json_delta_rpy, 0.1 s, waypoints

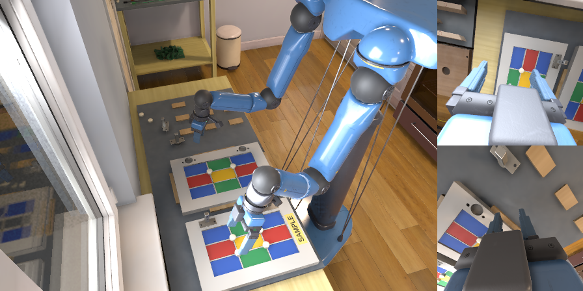R 521 -187 97, 12 -9 -99, -56 -83 1, 38. L 528 398 238, 37 14 -92, 3 -99 -14, 94. Base. Camera 701 870 1152, -17 -67 -72, -96 26 -1

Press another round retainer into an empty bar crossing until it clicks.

{"right": {"position": {"x": 67.6, "y": -93.4, "z": 5.1}, "rotation": {"roll": -2.6, "pitch": -3.2, "yaw": -1.4}}, "left": {"position": {"x": 0.0, "y": 0.2, "z": -0.5}}, "base": {"forward": -0.6, "left": 0.0, "turn_left": 0.0}}
